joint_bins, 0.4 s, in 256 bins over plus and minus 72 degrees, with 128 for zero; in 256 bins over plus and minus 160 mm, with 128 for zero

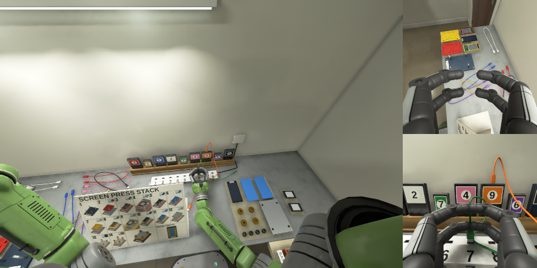R joints -33 -13 8 76 46 48 22, 548 -59 92, 100 -2 8, -2 -100 3, 0, tips 19 -5 131, 18 5 132, -18 8 132, -18 -7 132. L joints 45 -17 71 85 114 129 -117, 357 592 328, 16 62 -77, 97 -26 0, 20, tips 18 18 131, 18 -18 130, -18 -18 130, -18 18 130. Torso joints 804. Base. Camera 113 -11 805, 71 -11 -69, -15 -99 0

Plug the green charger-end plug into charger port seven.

128 129 127 126 126 129 130 0 128 128 128 128 128 128 128 128 128 128 128 128 128 128 128 128 128 128 128 40 128 128 128 128 128 128 128 128 128 128 128 128 128 128 128 128
